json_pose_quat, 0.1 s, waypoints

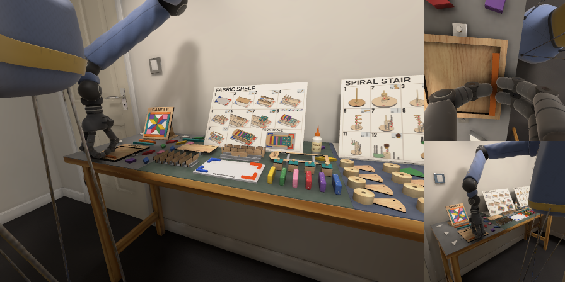R 513 60 13, -1 0 -100, -91 41 0, 5, tips 0 -15 159, 15 13 160, -15 13 160. Camera -227 -426 254, 96 4 -26, 2 -100 -5
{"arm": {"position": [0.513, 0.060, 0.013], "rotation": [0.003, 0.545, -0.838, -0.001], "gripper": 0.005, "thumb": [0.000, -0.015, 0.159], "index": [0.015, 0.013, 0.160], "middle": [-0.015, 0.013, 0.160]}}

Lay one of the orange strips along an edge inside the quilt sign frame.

{"arm": {"position": [0.513, 0.061, 0.012], "rotation": [0.003, 0.541, -0.841, 0.000], "gripper": 0.000, "thumb": [0.000, -0.013, 0.158], "index": [0.015, 0.011, 0.160], "middle": [-0.015, 0.010, 0.158]}}
